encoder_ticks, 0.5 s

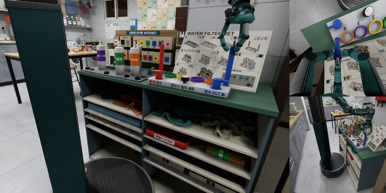R joints 8 39 52 -39 -97 -83, 557 -132 950, 0 1 -100, 30 95 1, 26, tips 0 -22 152, 19 11 152, -18 10 152. Torso joints 824. Base. Camera -57 -603 983, 39 85 -35, 91 -41 2
2134,2488,2641,1603,944,1105,26,0,-22,152,19,11,152,-18,10,152,824,0,0,2048

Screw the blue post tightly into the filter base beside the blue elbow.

2180,2317,2944,1828,1281,350,21,0,-19,152,16,9,153,-15,9,152,824,0,0,2048
